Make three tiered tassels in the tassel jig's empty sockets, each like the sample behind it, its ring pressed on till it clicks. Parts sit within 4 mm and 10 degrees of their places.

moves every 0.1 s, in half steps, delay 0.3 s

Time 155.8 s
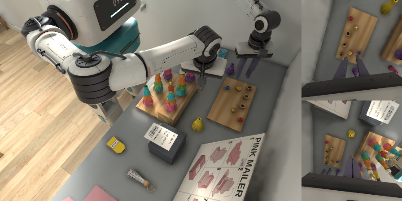C553 R534640374512597523408502539001e462563317 L593669402499600501400499505033e555583462

R420484555503512503500 L500508497
R427498569502512501500
R435508578500510503500e519470524
R444514583500508503500
R452522580502506501500
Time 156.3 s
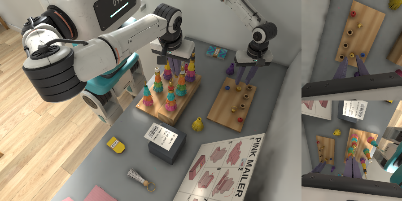C553 R511631385514597522413501549001e454554314 L594675401500600500400500505033e555586461

R458526572
R471528549
R485528527
R495522512
R497516503
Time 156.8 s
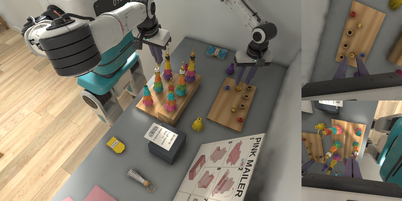C553 R497636406515597521416501554001e465550324 L594675401500600500400500505033e555586461

R500508500
hold
hold
R500500500
hold
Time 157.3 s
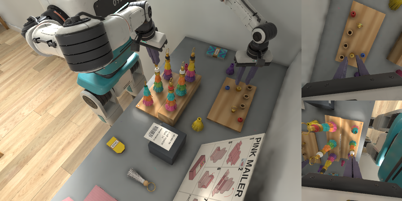C553 R496641409514597522416500554001e467552325 L594675401500600500400500505033e555586461

R500504500
R500510500
R500512500
R500512500
R500510500
R501510498
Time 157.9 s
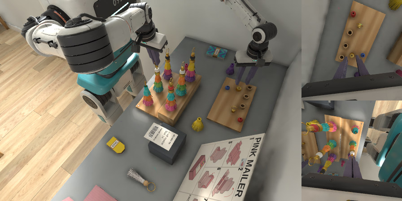C553 R496643409514597522416500554001e467553326 L594675401500600500400500505033e555586461

R500510497e502498504
R498512499
R498512499
R498516499
R498522499
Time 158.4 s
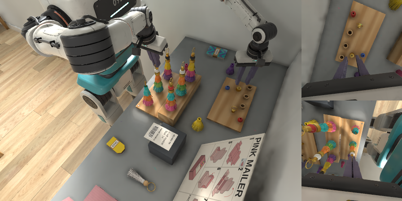C553 R496645409515596522416501554001e468553326 L594675401500600500400500505033e555585461

R497526497
R495530496
R501500498500500500500
R498500496499500502500
hold
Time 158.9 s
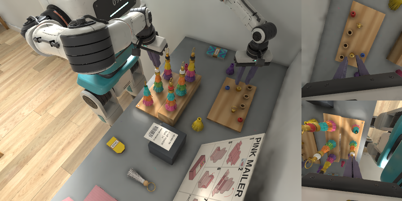C553 R497645409516596523416501554002e468553326 L594675401500600500400500505033e555585461

hold
hold
hold
R498498496496502502500
R497494497
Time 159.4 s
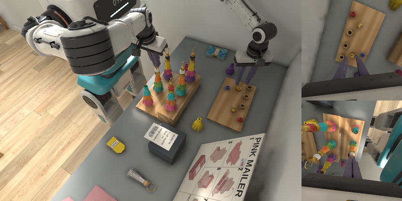C553 R496645409515596523416500554001e468554325 L594675401500600500400500505033e555586461

R498492499
R500494497
R500496497
hold
hold
hold
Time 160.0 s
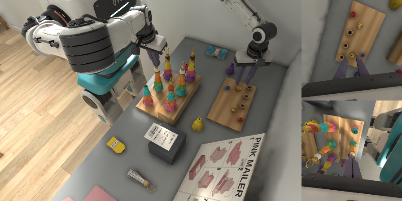C553 R496644409515596522416500555001e468553326 L594675401500600500400500505033e555585461

R498504496 L500516500
R498506496 L500532500
R498506496 L498542499
L498544499
L500538500
L500526500
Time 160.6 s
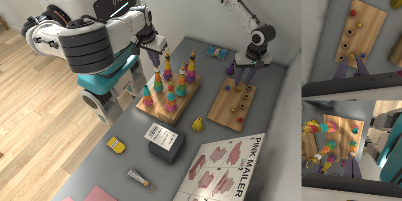C553 R496644408515596522416500555002e467553325 L594680401500600500400500505033e554589460

L500512500
hold
hold
R500502497497500500532 L500500500500500500488
hold
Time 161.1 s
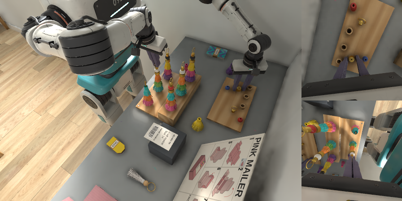C553 R496645408515596523416500555001e467553325 L594687401500600500400500505033e553593458

hold
hold
hold
hold
hold
hold
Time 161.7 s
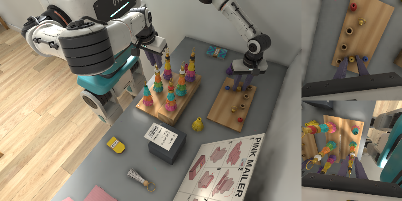C553 R496645408515596522416501555033e468553325 L594687401500600500400500505033e553593458

hold
hold
R499482502 L487476497
R500464500500500503500 L473448495
R498458493 L457426495e514446536
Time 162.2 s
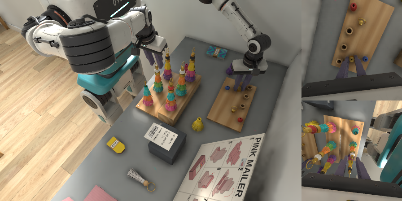C553 R496645408515597521416501555033e468553326 L594687401500600500400500505023e553593458

R499458486 L443418493e512438532
R496460468 L436414492
R493464447496500502500 L433416492
R489474430493500505500 L434416491
R486486422491498508500 L434416491
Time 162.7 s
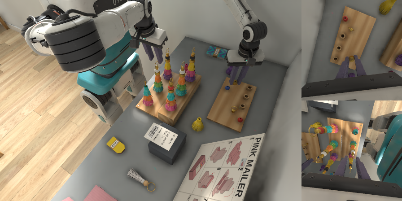C553 R496634404514597521416500555033e461549322 L581668399501600500400501505023e556579467

R483498416488500508500e448498468 L431416491e496450507
R481508415489500506500e450500472 L428418491e493450502
R483516416489500506500 L428420491e493456499
R491520416488500508500 L427422490e491458495
R500520415488500508500 L426424491
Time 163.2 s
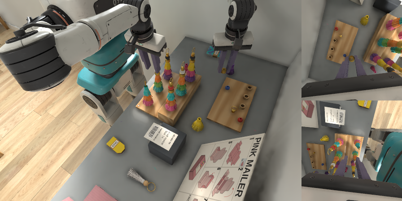C553 R492631383508599514416500554033e446549312 L562645397501600500400501505023e556566471

R504518416489500506500 L423426491
R507516416488500505500 L419432493
R510514416488500505500 L413440493
R512512415490500505500 L409454495e484462478
R513512418495500503500 L406468495e482464471
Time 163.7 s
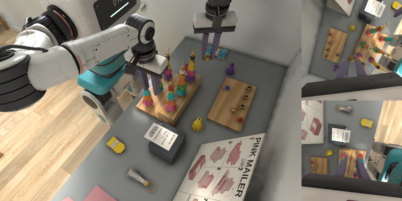C553 R491636359502600504416500554033e437553306 L541624395501600500400501505023e553555469

R511510423 L405490494e485476466
R511510433 L403512493e486488458
R510508448 L404532491e485496450
R509504465 L406548490
R504502483 L411558487
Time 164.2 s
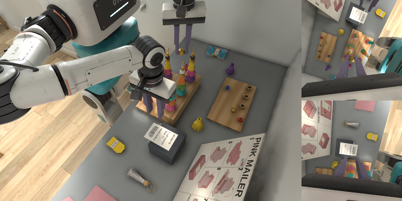C553 R494639338499600500416500554033e430558303 L515618393501600500400501505023e548547460

L415562485
L421564484
L429562484
L450554488e475514452
L470542492e484512470
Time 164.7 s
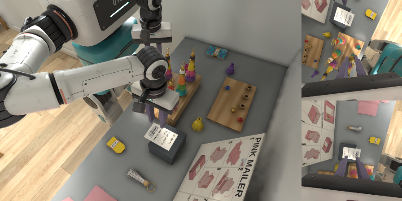C553 R495640333499600499416500554033e429558302 L491634390501600501400500505023e542550441

L487528497
L498518499
hold
L500502500
hold
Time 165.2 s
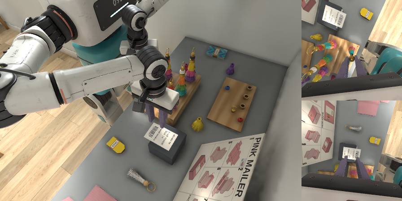C553 R495640333500600499416500554033e429559302 L483644388500600500400500505023e538554433

hold
L502512501
L502524501
L500524500
L500520500
L500524500
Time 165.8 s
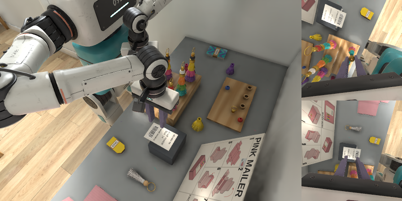C553 R495640333500600499416500554033e429559302 L483647388500600500400500505023e538556432

L500530500
L500532500
L500528500
L500516500
hold
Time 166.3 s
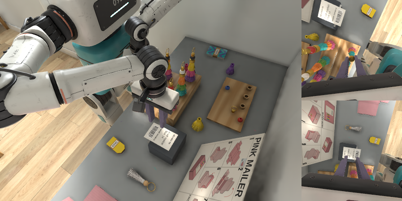C553 R495640333500600499416500554033e429559302 L483655388500600500400500505023e538560431

L500500500
hold
L500500500500500500510
hold
hold
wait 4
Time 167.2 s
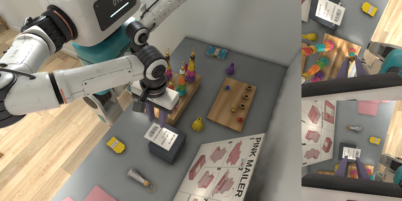C553 R495640333500600499416500554033e429559302 L483657388500600500400500505029e538561430

hold
L504472498
L510442498
L525422493498498499500e509456532
L543414487497494500500e513454543
L557416483497486500500
